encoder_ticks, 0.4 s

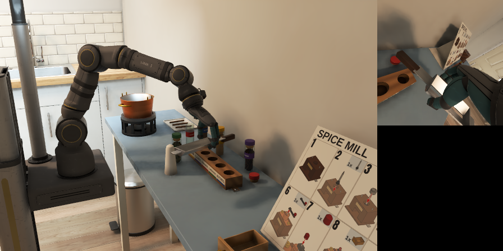R joints 6 16 -37 92 -14 44 42, 422 -343 154, 0 0 -100, 28 -96 0, 36, tips 12 12 104, 17 62 105, 3 59 105. Torso joints 463. Base. Camera -19 -1265 547, 36 88 -31, 92 -38 -1
2119,2234,1625,3092,1885,2553,2522,36,12,12,104,17,62,105,3,59,105,463,0,0,2048

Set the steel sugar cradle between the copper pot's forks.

1987,1962,1698,3316,1734,2562,2506,21,13,22,103,17,55,104,4,55,104,463,0,0,2048
